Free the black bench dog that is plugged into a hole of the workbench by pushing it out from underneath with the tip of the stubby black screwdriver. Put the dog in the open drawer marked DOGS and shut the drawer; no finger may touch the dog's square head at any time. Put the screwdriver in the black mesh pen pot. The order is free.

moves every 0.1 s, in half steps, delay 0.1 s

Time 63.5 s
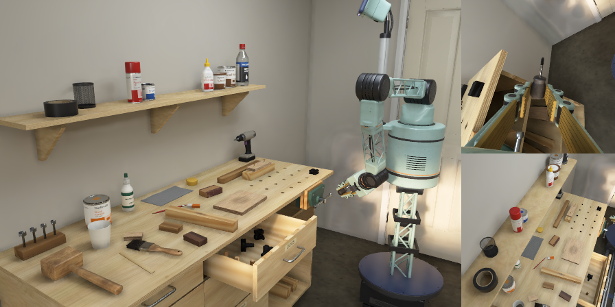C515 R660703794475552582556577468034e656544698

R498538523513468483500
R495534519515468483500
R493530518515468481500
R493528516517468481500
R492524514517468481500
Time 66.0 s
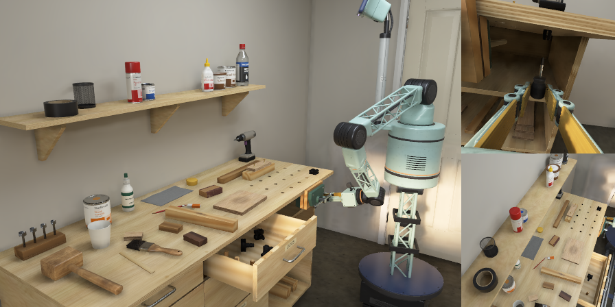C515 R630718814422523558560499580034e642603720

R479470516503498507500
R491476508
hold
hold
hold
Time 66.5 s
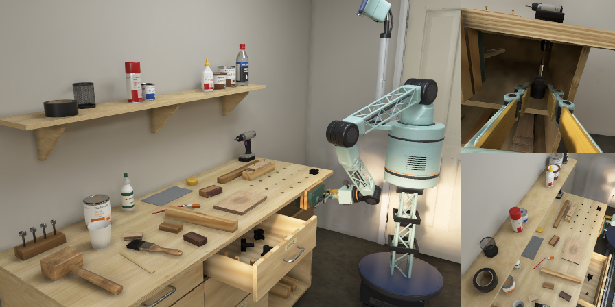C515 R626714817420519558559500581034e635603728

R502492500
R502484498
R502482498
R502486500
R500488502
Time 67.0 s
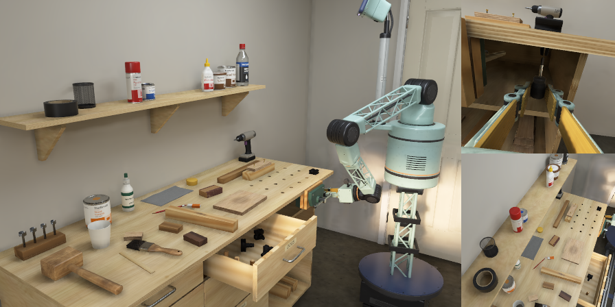C515 R627711817420519557558500581034e635601727

R500486500
R498486500
R500482500
R500482500
R500484500
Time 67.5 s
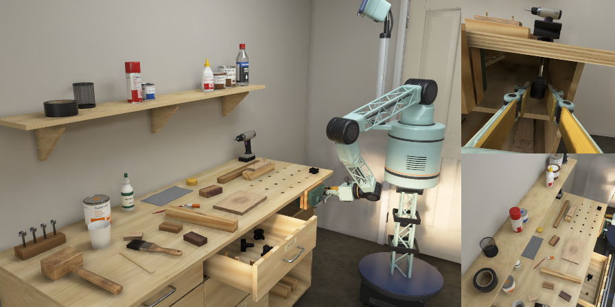C515 R627709817420520557559500581034e635599727

R500484500
R500484500
R500484500
R500484500
R500486500
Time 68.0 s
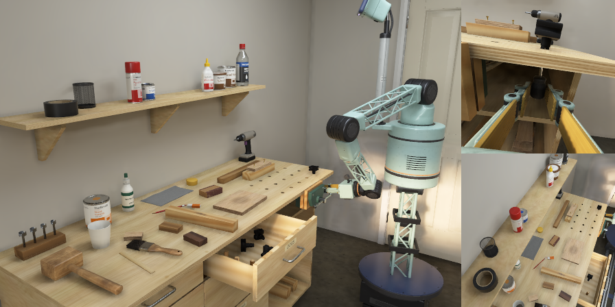C515 R627705817420519557559500581034e634595727

R500484500
R500484500
R500484500
R500484500
R498484500
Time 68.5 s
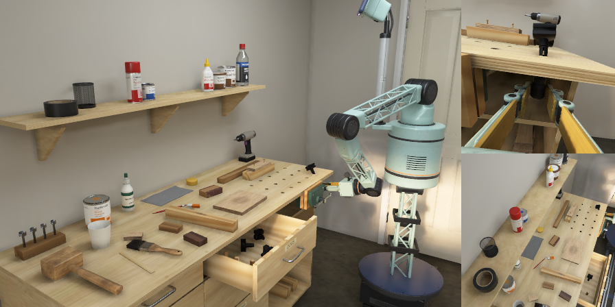C515 R627701817420519557559500581034e634592726

R500488500
R500490502
hold
hold
R500500500
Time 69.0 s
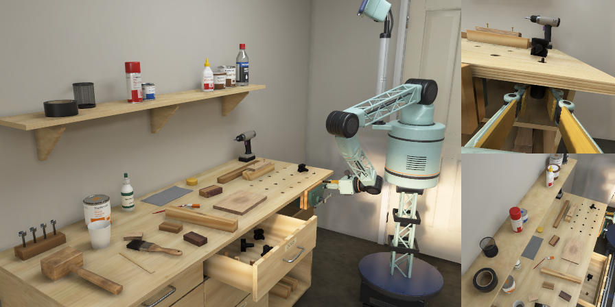C515 R627699817420519558559500581034e633591726

hold
R500504500
R500526500
R500550500
R500566498
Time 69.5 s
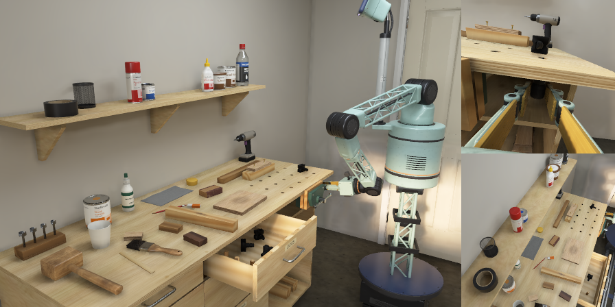C515 R627702817421519558559500581034e634592726

R502566498
R513556492497498494500
R525540483494498491500
R545524467490498488500
R561514456489500486500
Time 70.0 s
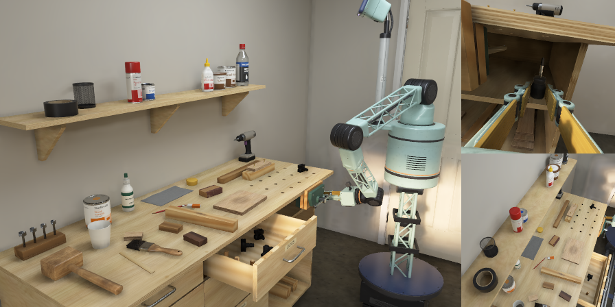C515 R630717814420521557558500581034e639605724

R573506446489504484500
R577498443488508482500
R567476447491514483500
R550454454494518487500
R530430464496526491500
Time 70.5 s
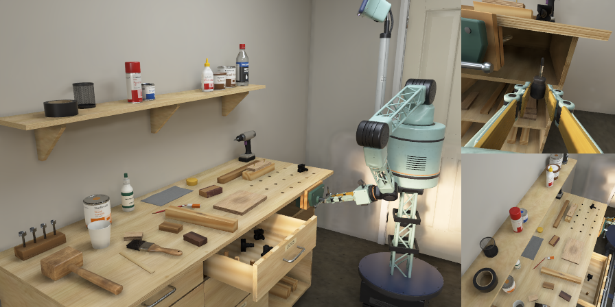C515 R648715801425535556560500580034e660597698

R513412473499530494500
R504402477500534498500
R500398480502532500500
R500396480502532502500
R498396480502532502500
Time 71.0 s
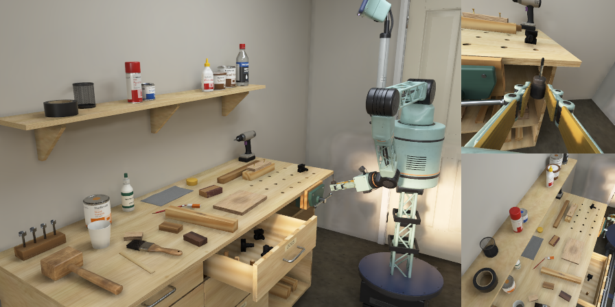C515 R651689794444539573579499561034e665551690

R497400474498532502500
R495408464494530503500
R493422461489526506500
R491442465489520508500
R489456472491514508500
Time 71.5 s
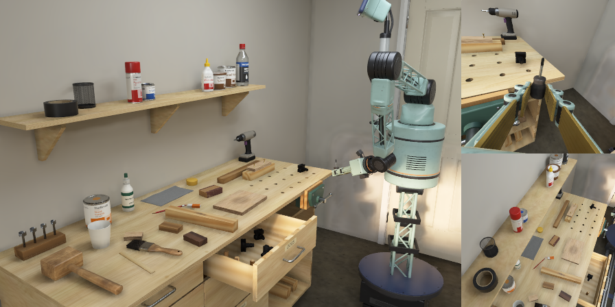C515 R650669786460543581591505542034e666521696

R489464474491510508500
R484462470489510508500
R477454462486512511500
R465442454481514516500
R451432446477516520500
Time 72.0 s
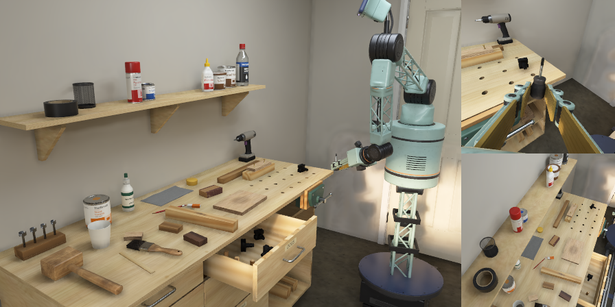C515 R644657776466550580594518529034e669497704

R441428444476516525500
R431428446479516528500
R426428451481514530500
R418430454482512532500
R417430460482510534500
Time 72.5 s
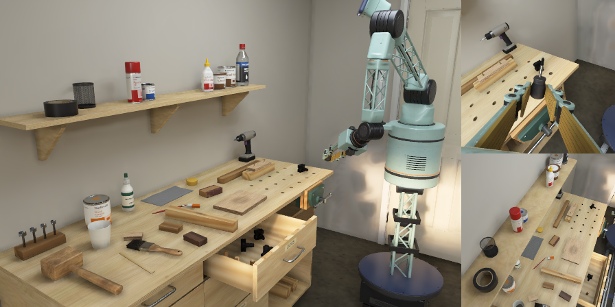C515 R629640764466557575591541510034e672477715

R414430463484508535500
R412430465485508537500
R411432470487508537500
R409432472487506537500
R410432474487506537500
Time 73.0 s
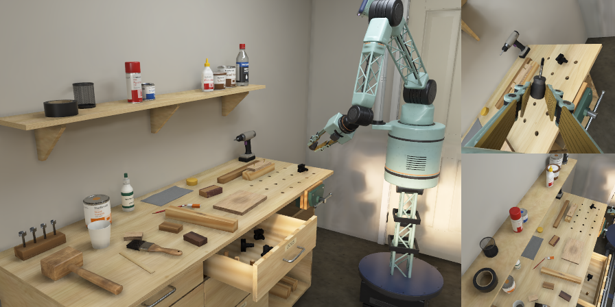C515 R606622755457557570575566493034e674465726

R410432476487506537500
R409432478485506537500
R407432479485504539500
R409430480487504539500
R409430482487504539500
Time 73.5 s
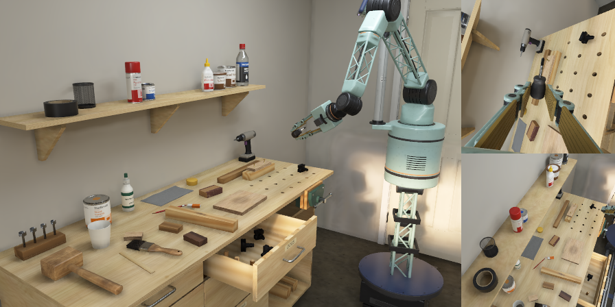C515 R580602749444550566547585475034e673459734

R410430484485504537500
R408430485485504539500
R408430485485502539500
R410430484485502539500
R412428486483500538500
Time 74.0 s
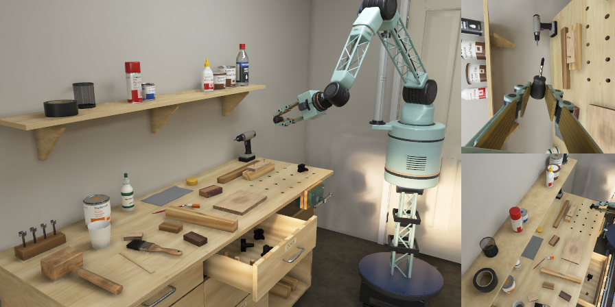C515 R559585745435542564520590461034e670458738

R412428486483500538500
R410430486483498538500
R410430486483498540500
R412428486481496538500
R414428486481496538500
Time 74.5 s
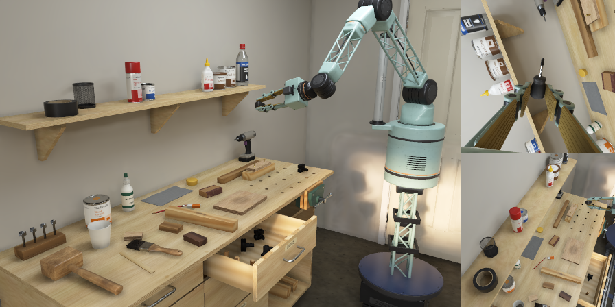C515 R536566742426530560490584446034e666458742

R412428488480496536500
R412428488480494536500
R412428486480492536500
R414428486478490537500
R412428484478488535500
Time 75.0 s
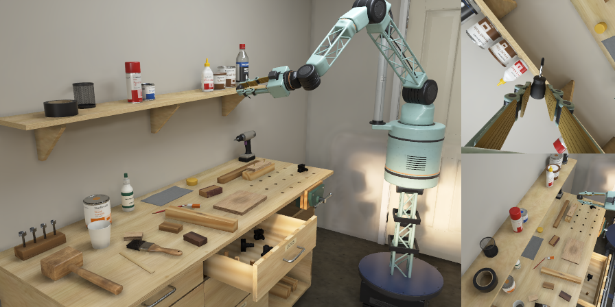C515 R513547739418518555468565431034e661461746

R412428484476488533500
R412430484475486531500
R409432482475484531500
R411432480477482529500
R412436478476480527500
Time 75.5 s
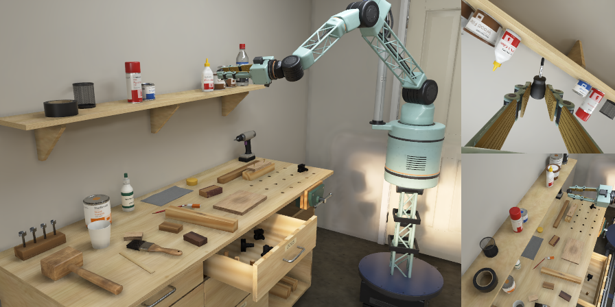C515 R488526735411505545460535415034e653466751

R421446478478480522500
R433458480483480517500
R450470483488482512500
R461476485490484510500
R465480484489486508500
